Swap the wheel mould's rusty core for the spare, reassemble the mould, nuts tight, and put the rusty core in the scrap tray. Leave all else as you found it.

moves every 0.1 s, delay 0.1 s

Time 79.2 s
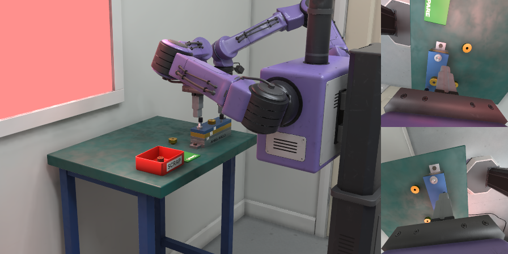C516 R530609668500600500584500445000e606523684 L509608655500600499416500554000e491547573

R500512501 L501513503
R499515500 L499514501
R499519501 L498519501
R499522501 L498521502
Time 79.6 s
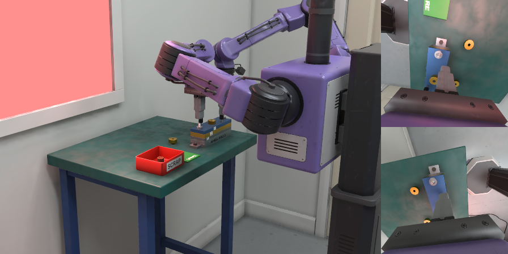C516 R530610668499600501584501445000e605523684 L509611655499600501416499554000e492548574

R499520501
L498512501
hold
hold
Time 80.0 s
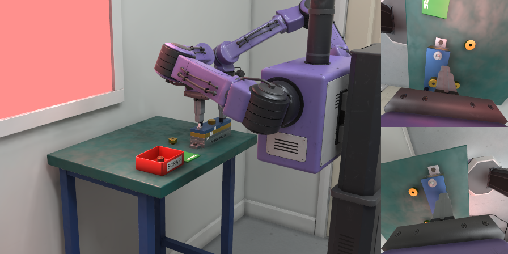C516 R530612668499600501584501445000e605524685 L509612656499600501416499554000e492549574

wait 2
R500506501 L499506501
R500503500 L499503500e499503501
R500502500 L499502500
hold
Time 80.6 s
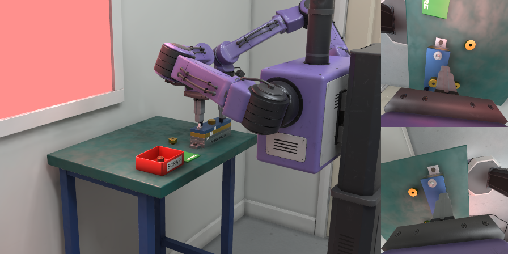C516 R530612668500600500584500445000e605523684 L509612656500600500416500554000e491550574

hold
hold
R500494500500500500540e503500501 L499495500500500500540
R498487502500500500540e504498500 L497488500500500500540
R487481510500500500540e497499499 L487482498500500500540
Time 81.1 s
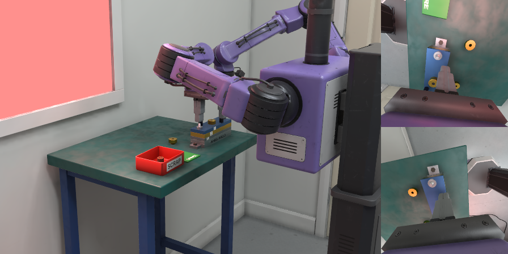C516 R530611668500600500584500445031e606523685 L509611656500600500416500554028e491549574

R474480520500500500540e484501498 L474480495500500500540
R459487530500500500534e470507498 L457486491500500500534
R450497537e460514499 L445497490
R451514536e457520500 L447514490
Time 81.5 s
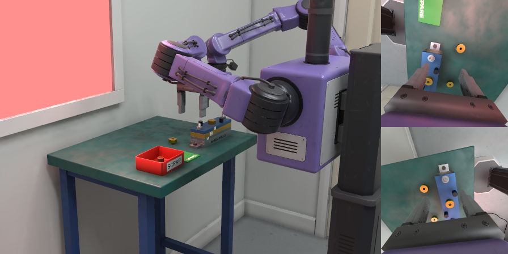C516 R520606675500600500584500445074e599525684 L498606653500600500416500555074e489548570

R458526532e459525502 L456527492
R473531521e470522503 L473531495
R486529511e482517503 L487527498
R495519504e492510502 L496517499
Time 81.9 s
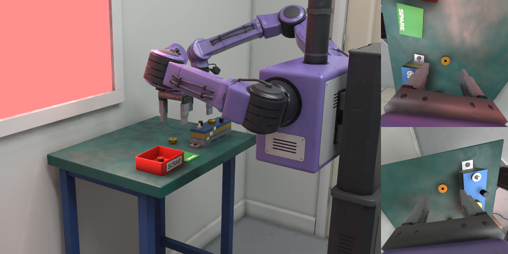C516 R508614683500600500584499445074e588532684 L487615651500600500416500554074e485554567

R500510500 L500509499
hold
hold
R500501500
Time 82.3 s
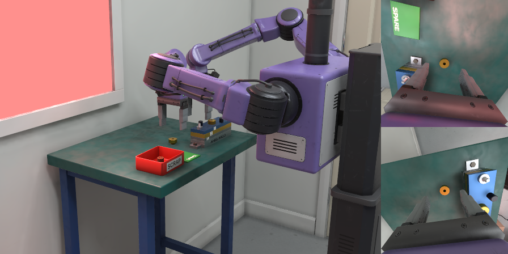C516 R508617683500600500584500445074e587533685 L487617651500600500416500554074e485555567

hold
R500504500500498500470 L500503500500498500470
R501509500500495500500 L500508500500494500500
R501518499500490500500 L500518499500489500500
R501529499500487500500 L500529499500485500500
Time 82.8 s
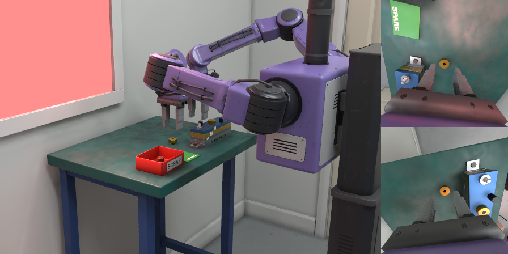C516 R508618684500600500585500448044e587534685 L487618651500600500414500552044e485555567

R500533499500487500500 L500533499500486500500
R500530500 L500531499
R500521500 L500522500e499511501
R501512500 Le499508500
